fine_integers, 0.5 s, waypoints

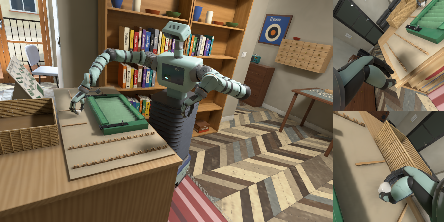R 700 -298 51, 0 0 -100, 100 -9 0, 24, tips 13 20 104, 20 57 105, 5 57 105. L 542 325 190, 0 0 -100, -91 42 0, 12, tips 12 -27 104, 20 -51 105, 6 -52 105. Base. Camera 1403 643 600, -82 -41 -40, -50 86 13
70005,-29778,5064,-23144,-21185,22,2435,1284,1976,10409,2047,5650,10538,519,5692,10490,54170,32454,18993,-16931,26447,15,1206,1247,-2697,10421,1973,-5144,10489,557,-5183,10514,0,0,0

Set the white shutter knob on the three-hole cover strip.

69955,-29740,12464,-23129,-21193,37,946,1398,3750,9927,1906,4727,10299,543,4845,10192,54146,32468,18993,-16931,26447,18,1232,1264,-2729,10420,1975,-5149,10488,555,-5178,10517,-5,2,1
